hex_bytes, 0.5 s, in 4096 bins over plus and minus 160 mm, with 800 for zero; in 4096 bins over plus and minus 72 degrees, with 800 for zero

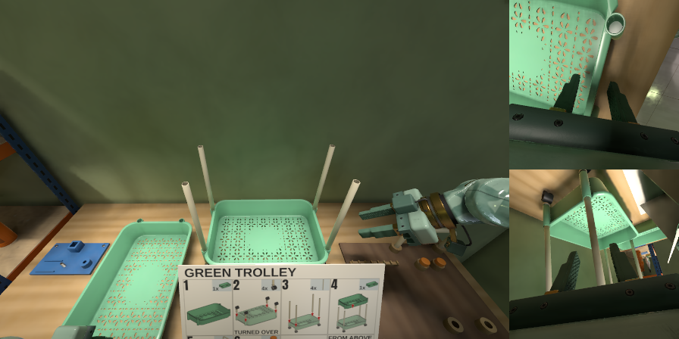R 268 390 286, -64 71 30, -41 1 -91, 46. L -345 592 82, 12 96 24, 0 24 -97, 42. Base. Head 0 38. Camera 1457, 0 61 79, 100 0 0

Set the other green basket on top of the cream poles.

8008008008008008009598017FA9298008008009E2800800800800800
